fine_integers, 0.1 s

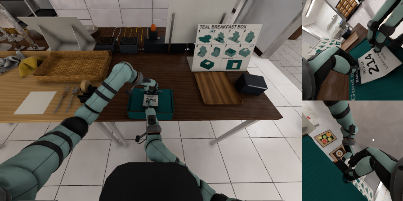R 434 6 894, 92 -1 -40, 40 10 91, 16, tips 12 24 105, 18 52 106, 3 52 105. L 521 -7 879, 4 -17 -98, -21 96 -17, 4, tips 13 -31 104, 18 -48 105, 3 -48 105. Base. Head 0 47. Camera 138 1 1350, 57 0 -82, 0 -100 0
43411,633,89399,14185,15632,9157,1577,1193,2369,10456,1817,5203,10563,319,5209,10484,52066,-714,87891,-3347,30915,-2691,419,1288,-3137,10434,1784,-4796,10505,313,-4836,10525,0,0,0,2,8274

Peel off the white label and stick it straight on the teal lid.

43154,583,89486,14305,15684,9174,1334,1110,2589,10380,1815,5196,10564,322,5217,10481,52062,-718,87266,-3349,30928,-2683,1083,1300,-2449,10553,1783,-4801,10504,312,-4849,10490,15,-8,1,4,8273
